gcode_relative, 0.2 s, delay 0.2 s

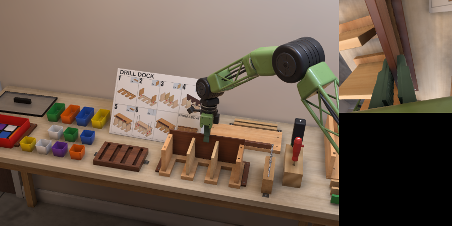R 963 84 94, -11 11 -99, 64 -75 -16, 8. Base. Camera -249 1138 1224, 69 -49 -53, -58 -82 1

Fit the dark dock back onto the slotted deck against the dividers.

G91 G1 X-2.4 Y2.2 Z-2.2 A-2.0 B-1.8 C-0.1 S0.1
